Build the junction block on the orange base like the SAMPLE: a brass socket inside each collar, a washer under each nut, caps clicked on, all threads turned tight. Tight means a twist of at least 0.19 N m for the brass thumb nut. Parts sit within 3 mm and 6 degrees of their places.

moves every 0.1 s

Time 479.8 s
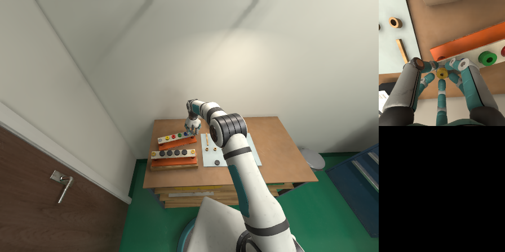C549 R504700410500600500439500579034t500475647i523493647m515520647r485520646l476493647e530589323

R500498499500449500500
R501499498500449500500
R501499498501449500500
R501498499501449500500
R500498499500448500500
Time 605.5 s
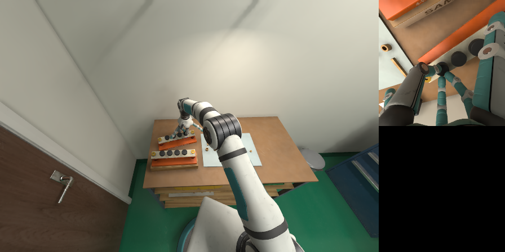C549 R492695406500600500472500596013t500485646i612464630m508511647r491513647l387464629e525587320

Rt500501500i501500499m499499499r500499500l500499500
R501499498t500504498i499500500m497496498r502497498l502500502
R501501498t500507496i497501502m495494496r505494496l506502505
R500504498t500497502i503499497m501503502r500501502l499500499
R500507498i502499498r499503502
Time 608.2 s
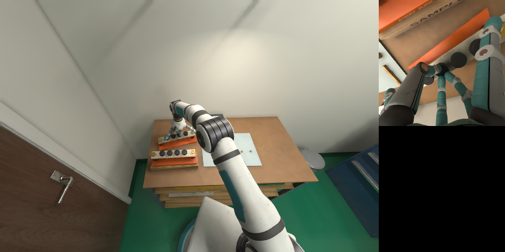C549 R481697403500600500472500596013t500485646i608465634m508511646r491512646l388463629e519589319

R501510498
R501512498
R502513497
Rr501501501
hold
Rt500503498m499498499r502499499l500500501
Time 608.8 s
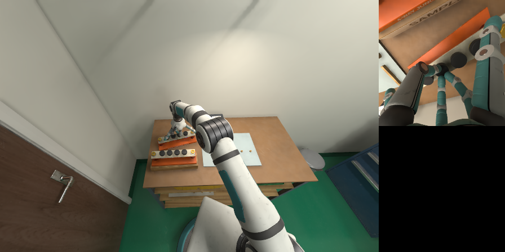C549 R480697404500600501472499596013t500485646i608465634m508511646r491511646l387463629e519590321

Rt500505497i502499498m497497498r503497498l504501504
Ri503499497
R502507498t500503499i504499496m499499500r501499500l502501502
R501501498t500500501i504499497m501502501r499502501l498500498
R501497499t500499502m502503502r498503502l497499497
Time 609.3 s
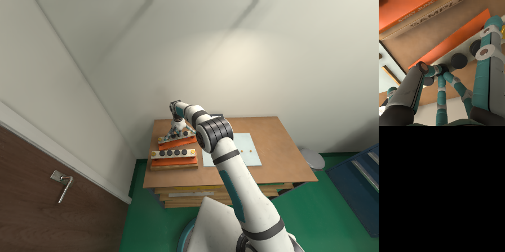C549 R480697403500600500472500596009t500486645i608465634m507509645r493509645l390464632e519590320

R500493498t500498501l497499497
R494491496t500498501i503499497l496499496
R487491493t500499500
R481495492m501501500
R478498492
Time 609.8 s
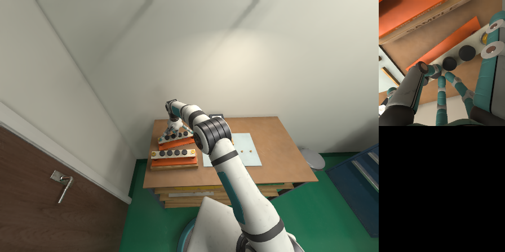C549 R474694401500600500472500596014t500484647i613463629m509512646r491512646l390464632e517589318

R483502493
R490504496
R496506497
R500508498
R501507499
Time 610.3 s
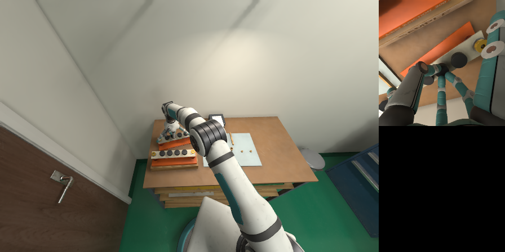C549 R470697400500600500472500596014t500484647i613463629m509512646r491511646l390464632e514592318

R501509498m500501501r499502501
R501511498
R502512497t500501500
R502512497m500503502r499504502
Rr499505503
Rm500504503
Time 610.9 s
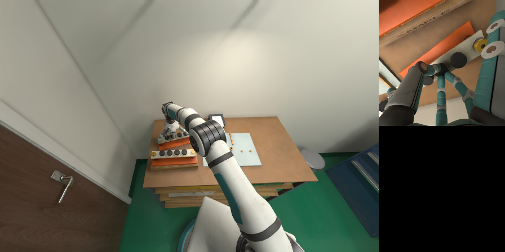C549 R469697401500600501472499596013t500483647i613463629m509511645r491510645l390464632e513593319

Rt500502500r499506503
Rt500501499m501505503r498507503
R502507497m501506503r498508503
R502502497m502506503
R503498498m502506503r498508503
R501494498t500499501m503506504r499508504
R494492496r498506503
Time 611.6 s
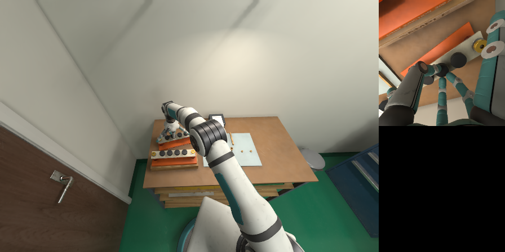C549 R469696400500600500472500596022t500484646i613463629m510517649r489518649l390464632e514591317

R487492494m501500500r500499500
R481494492m499497498r501495498
R478498492
R483502493m499498498
R490504496
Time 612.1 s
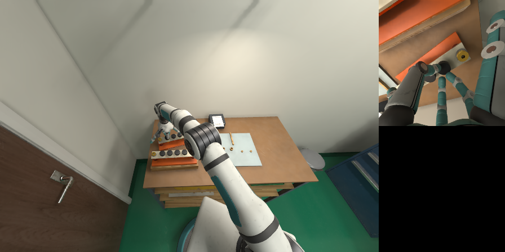C549 R460695397500600500472500596018t500483647i613463629m510514647r490514647l390464631e510594316

R497506497
R500507498
R501507498
R501509498
R501511497
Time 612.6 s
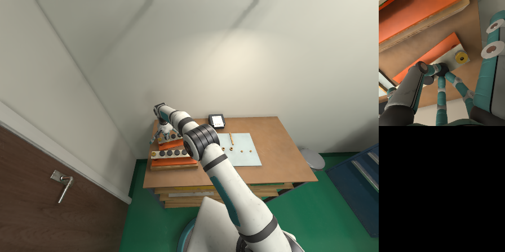C549 R458697397500600501472499596016t500483647i613463629m509512646r490513646l390464631e509596317

R501513497m501501501
Rt500501499m501502502
hold
hold
R502507496t500497499m504507503r497507502
R502501496t500493499m507512503r494511502
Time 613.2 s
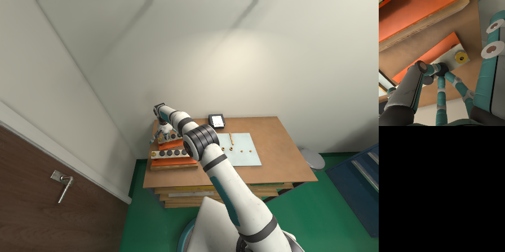C549 R458697398500600501472499596016t500482647i613463629m509512645r490512645l389464631e508596317

R502488496t500489500m510516503r491515502
R502474497t500489500m514519502r489518501
R503463495t500489501m509511500r492511500
R506462491t500490501m505506499r495506500
R510462485m502502499
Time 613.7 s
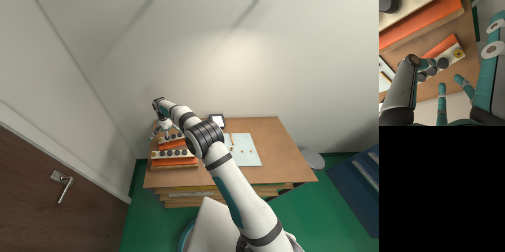C549 R459686395500600500472500596055t500467647i613463629m521530647r479530647l389464631e511586313

R514464478
R517467472
R518473470
R515482475
R511492482m500499500
